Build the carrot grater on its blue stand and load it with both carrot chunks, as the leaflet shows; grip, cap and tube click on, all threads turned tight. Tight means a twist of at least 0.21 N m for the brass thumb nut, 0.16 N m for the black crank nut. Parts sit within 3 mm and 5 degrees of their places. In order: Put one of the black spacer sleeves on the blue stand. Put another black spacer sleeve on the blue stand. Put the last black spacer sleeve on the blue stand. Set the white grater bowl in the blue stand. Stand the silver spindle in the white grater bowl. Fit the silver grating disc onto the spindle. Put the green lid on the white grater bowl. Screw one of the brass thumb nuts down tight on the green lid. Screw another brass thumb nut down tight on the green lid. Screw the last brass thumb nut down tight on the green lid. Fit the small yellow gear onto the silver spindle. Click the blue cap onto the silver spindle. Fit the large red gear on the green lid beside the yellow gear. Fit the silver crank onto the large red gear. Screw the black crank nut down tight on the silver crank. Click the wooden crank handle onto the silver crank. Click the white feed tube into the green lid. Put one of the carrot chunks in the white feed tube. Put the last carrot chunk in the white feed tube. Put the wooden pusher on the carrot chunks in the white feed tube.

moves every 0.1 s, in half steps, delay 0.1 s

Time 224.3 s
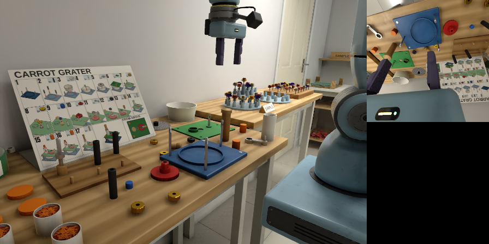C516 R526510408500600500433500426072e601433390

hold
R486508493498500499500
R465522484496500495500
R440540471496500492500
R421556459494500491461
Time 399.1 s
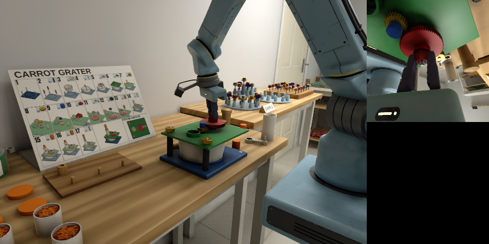C516 R527553442517598506469500595019e546452380

hold
hold
hold
hold
R494474501
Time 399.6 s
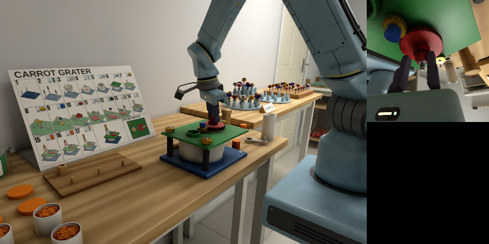C516 R527554442517598506469500595031e546452380

R491450503
R497448505500506500500
R509460511499514502500
R530472520498526503500
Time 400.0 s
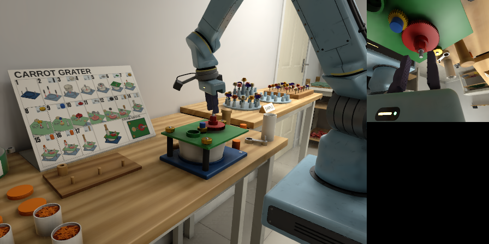C516 R526545443517598505472500596031e551449380

R548484532498540506513
R563506542500552507500
R573526549502560508500
R581544555502566508500
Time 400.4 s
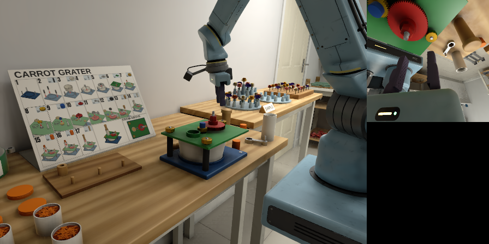C516 R537544450513599500504500600044e552448386

R585556557502568508500
R585566557503568509500
R580572554506564509500
R578574553507560507500
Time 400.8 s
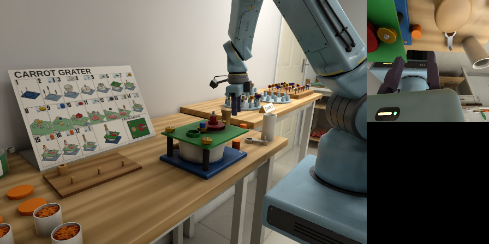C516 R556557462505600497553500585044e544454403

R567570548506554506500
R553558536505542503500
R536542525503528502500
R517520511502514501500
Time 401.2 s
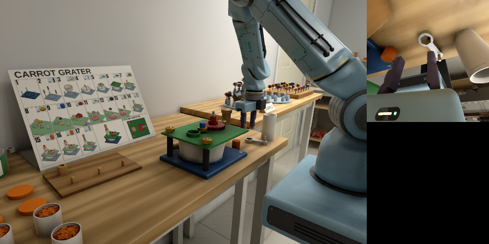C516 R569571471501600499580499560044e540463421

R505506503
hold
hold
R496526499500498500500
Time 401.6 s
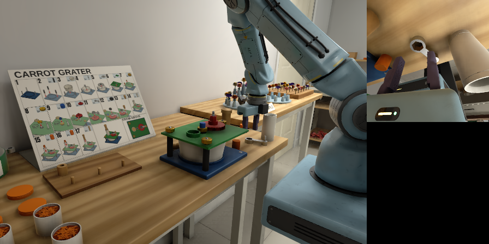C516 R571573472501600500583499556044e540463422

R492550497499496502500
R494554498499496502500
R497540498
R497522498
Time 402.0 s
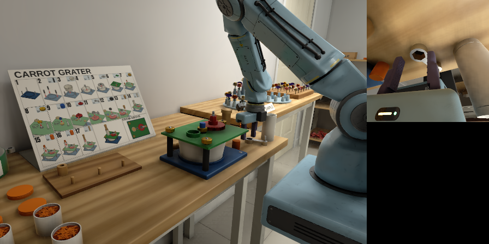C516 R570582472500600499581500558044e537469428

R498506499
hold
R500498500500500500476
hold
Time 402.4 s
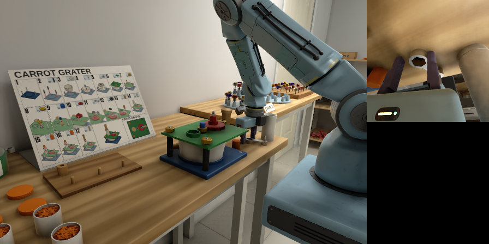C516 R569584472500600499581501558044e537470429

hold
hold
hold
hold
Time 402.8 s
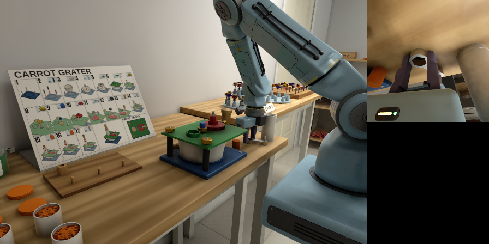C516 R569583472500600499581501558028e537470429

hold
hold
R493476496500496500500
R485450490500488500500
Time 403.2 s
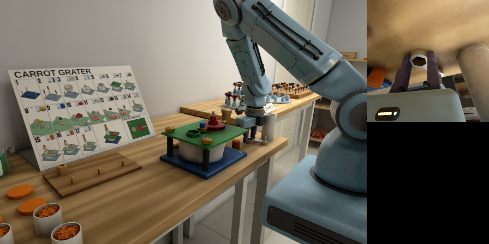C516 R569582471500600499581500559028e537468427

R471426478500474500500
R458416469500464500500
R445410460500454500500
R440414457500448500500
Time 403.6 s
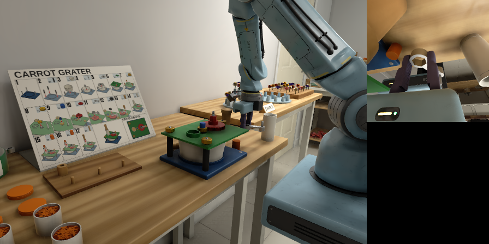C516 R560564465500600500562501578028e545455408

R434420455500444500500
R429424452500442500500
R422430447500436500500
R420440444498432499500
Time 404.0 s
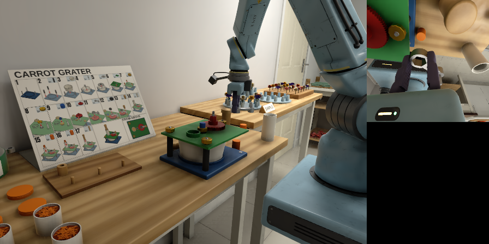C516 R544547455500600500522500598028e557445391

R420460444498430499500
R422482447500434500500
R440506460500450500500
R460522473500468500500
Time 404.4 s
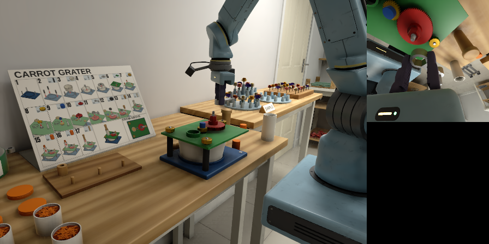C516 R528542444500600500475500597028e561443386

R483520489499486502500
R495508497499496502500
hold
hold
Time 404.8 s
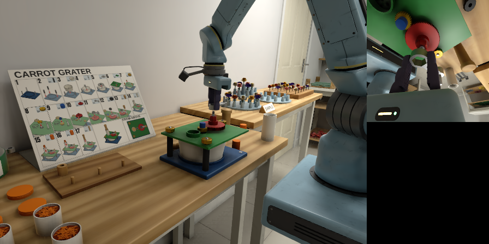C516 R526545442500600499469501595028e559443386

R501518503501500498500
R502534504
R499532502
R500518500
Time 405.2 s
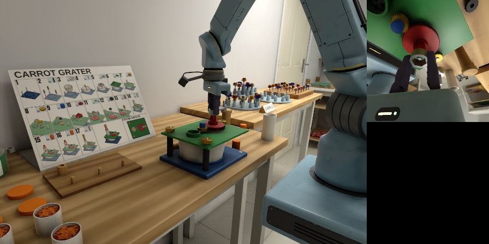C516 R526550443501600500469500595028e555446387

R500508500
hold
hold
R500510500
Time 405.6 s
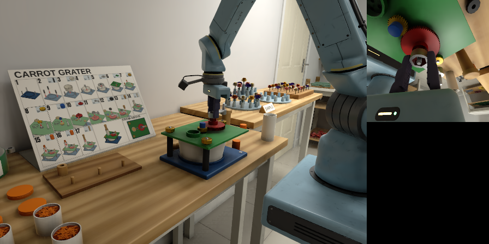C516 R526551443500600500469500595028e554446387

R500520500502498501512
R500516500
R500504500500500500500
hold
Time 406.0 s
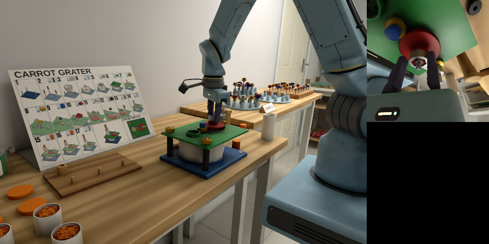C516 R526554443500600500468500595040e553447388

R500500500
hold
hold
hold
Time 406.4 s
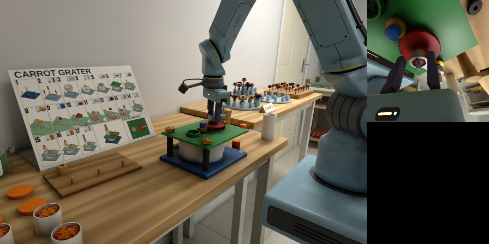C516 R526554443500600500469500595040e553447388

R499474502
R497448505500498500500
R496444509499490502500
R490454515497480505500
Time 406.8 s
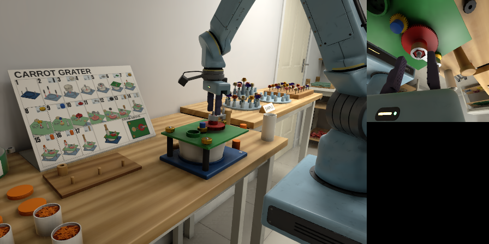C516 R525545444500600500465500594040e558444387

R483468522496466509500
R475480529495454511503
R469498535489442512500
R466510540487430513500
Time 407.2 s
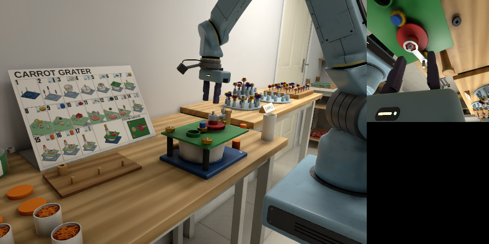C516 R521541450493600493437501578043e560443396

R465522544484426513500e461530572
R464532543482424512500
R461544546479420510500
R464556550477414506500
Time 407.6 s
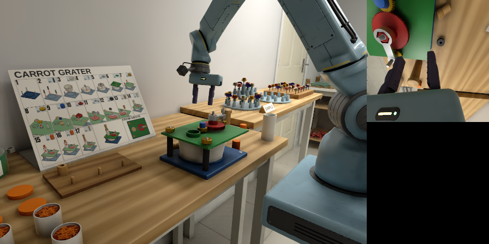C516 R513547459493597475405501530043e551452414

R465572549476412503500
R470592545478422500500
R478594536484440499500
R487578520491466499500
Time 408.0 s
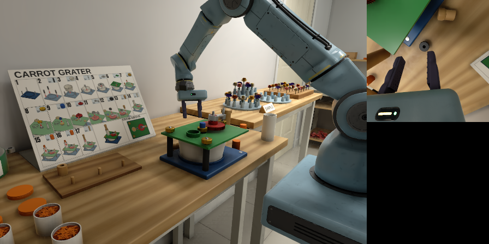C516 R507566469511591460403500474043e539471434

R496556507498486499500
R500526500
R500506500
hold
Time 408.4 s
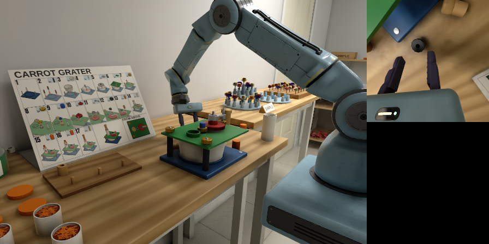C516 R506573470514591460405501468043e536477437

R500500500500500500500
R501506498
R508528491499500502500
R513544487
R513542487
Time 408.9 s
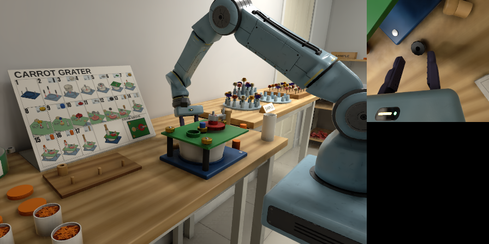C516 R508578469513590460405500468043e535478437

R511532488
R504516493
hold
hold
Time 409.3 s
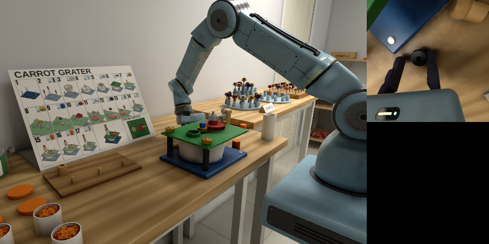C516 R509583467513590460405500468043e534479438

R500498500500500500475
hold
hold
hold
hold
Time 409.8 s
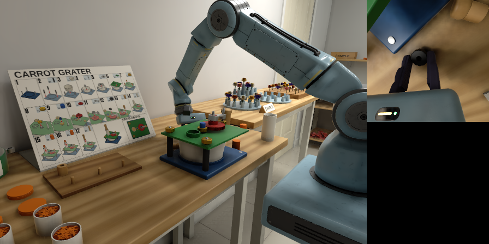C516 R509582467513590460405500468027e534479438

hold
hold
R500500500500500500490
hold
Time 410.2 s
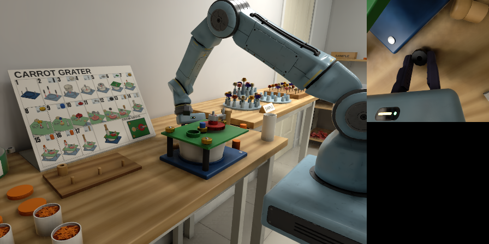C516 R509582467513590460405500468026e534479438

hold
hold
hold
R501474498
R501442498e515466481
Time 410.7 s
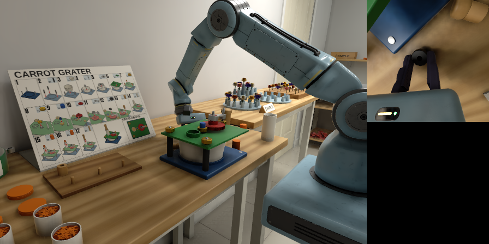C516 R509581467513590459405500468026e535478437

R503412495500502500500e525448471
R507398490e534440467
R515388478500506500500
R522394464499508502500
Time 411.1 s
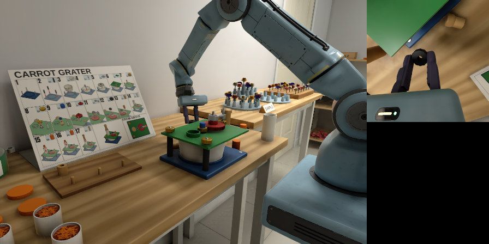C516 R511559464512591460405500470026e542465430

R530406445497512501500
R540420430498516499500
R547448416498518499500
R548476414498518499500
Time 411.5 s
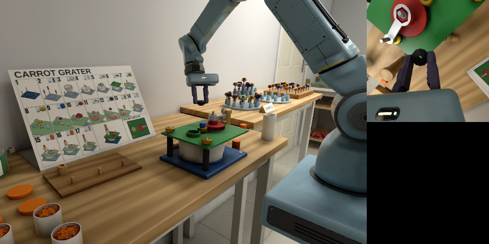C516 R518542450507591458402499481026e556450417

R538500429500516500500
R524516454500510500500
R512514479
R504506493498502499500
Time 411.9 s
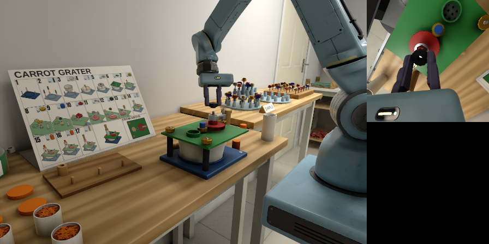C516 R524543439504590458401499489026e562445411

hold
hold
R498506499502500501500
R498512499501500503500
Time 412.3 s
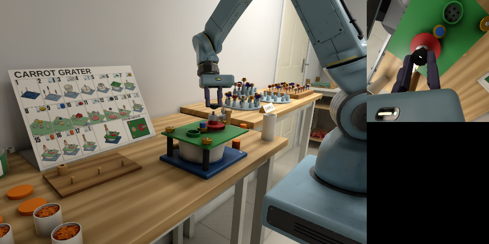C516 R524544439504590458401499489026e562445412

R498514499
R500512500
R500508500
hold
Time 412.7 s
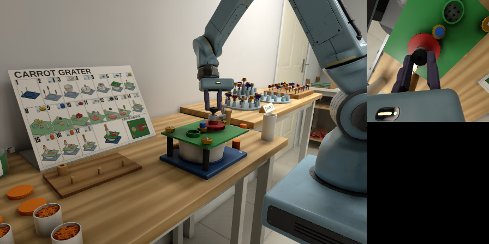C516 R524546439503590457401498490026e560446412

hold
hold
R501504498
R501510498502500501511
R501508498
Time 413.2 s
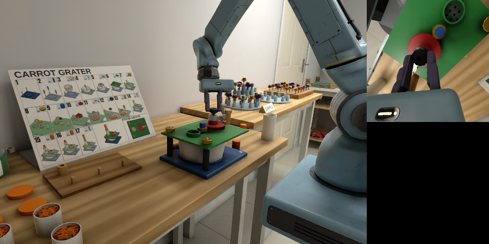C516 R524547439503591458401498490026e560446412

R501504498500500500500
hold
R503502499503494499500
R502502494524464504500
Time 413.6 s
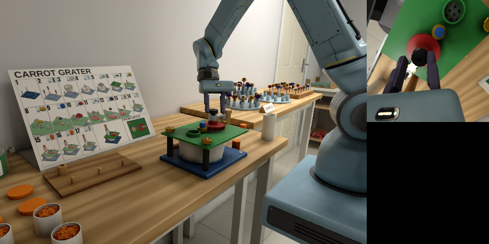C516 R524548438503591459401498488037e560446412

R499504490547434510500
R502502487554420520500
R504500491549414528500
R507498493529414522500
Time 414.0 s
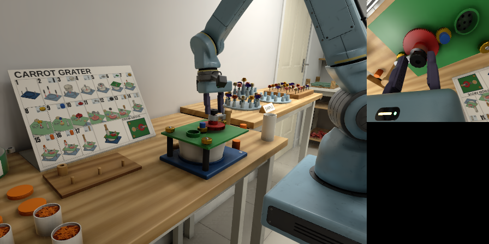C516 R524549436503600495422499437037e568440402

R507498493509414508500
R511502495502414501500
R512500496500416500500
R512500496501418498500
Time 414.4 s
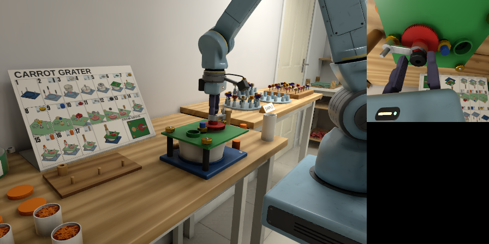C516 R527548435500600500477500403037e574438403

R511500498501418498500
R513500502500416500500
R512500503500416500500
R511500505500416500500
